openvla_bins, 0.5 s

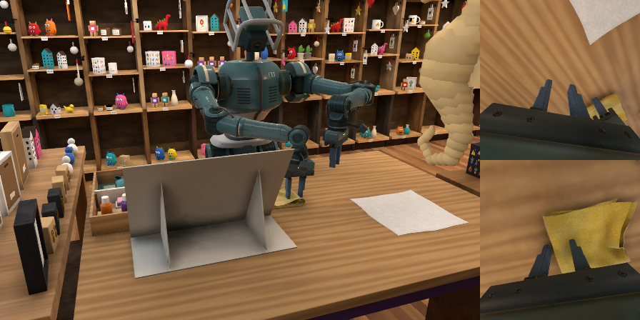R 185 118 1311, -4 95 32, -95 6 -29, 35. L 335 9 1358, 0 94 33, -55 28 -79, 31. Base. Camera 560, -1 -94 -33

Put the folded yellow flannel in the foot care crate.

121 131 127 128 128 129 57 128 128 128 128 128 128 71 128 128 128
